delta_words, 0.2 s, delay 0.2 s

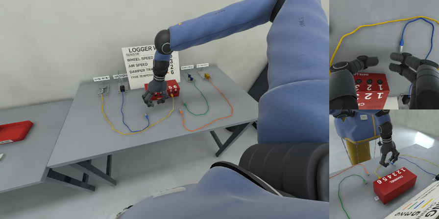R -61 519 514, -17 98 -5, -90 -18 -39, 26, tips 0 -25 158, 15 23 160, -15 23 160. Camera 1435, 0 74 67, 100 0 0

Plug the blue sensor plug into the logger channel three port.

R left 53 down 16 near 43 tipaway 3 ccw 1 tipright 9 close 1t500500500i500500499m500500500
